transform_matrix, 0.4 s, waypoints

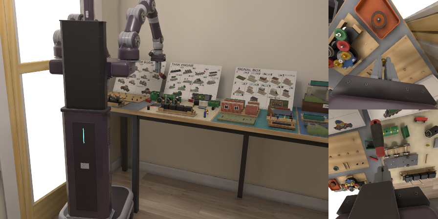R 463 -315 227, 7 -2 -100, -29 -96 0, 5. L 497 77 79, 0 0 -100, 94 35 0, 12. Base. Camera -1618 -545 507, 96 8 -26, 9 -100 3
right matrix: 0.954 -0.293 0.067 0.463 -0.292 -0.956 -0.023 -0.315 0.071 0.002 -0.998 0.227; gripper: 0.005
left matrix: -0.348 0.938 0.004 0.497 0.938 0.348 0.001 0.077 -0.001 0.004 -1.000 0.079; gripper: 0.012
base: 0.000 0.000 0.000

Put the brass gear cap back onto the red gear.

right matrix: 0.954 -0.293 0.069 0.463 -0.292 -0.956 -0.024 -0.315 0.073 0.002 -0.997 0.227; gripper: 0.000
left matrix: -0.347 0.938 -0.007 0.402 0.938 0.347 0.002 0.053 0.004 -0.006 -1.000 0.085; gripper: 0.000
